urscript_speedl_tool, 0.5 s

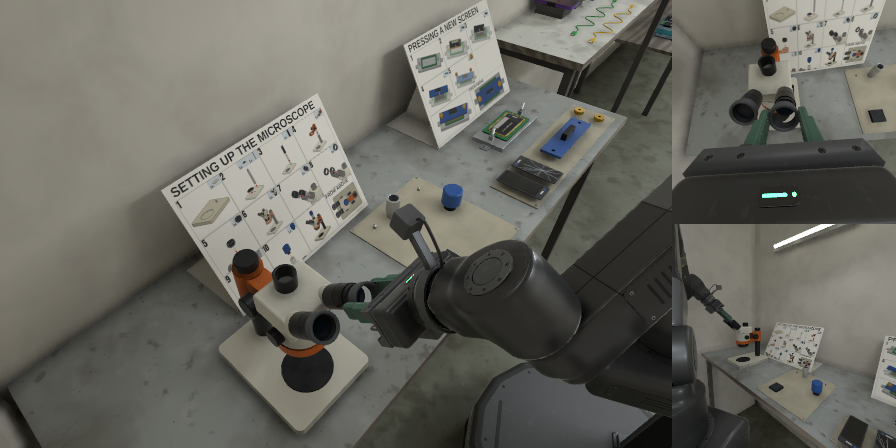R 24 473 328, -51 71 49, 69 0 72, 41. Base. Camera 1564, -2 72 70, 100 3 0

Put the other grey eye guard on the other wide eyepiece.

speedl(in_tool([0.002, 0.006, 0.011, 0.00, 0.00, 0.00]), a=5)
rq_move(184)
set_base([0.000, 0.000, 0.000])
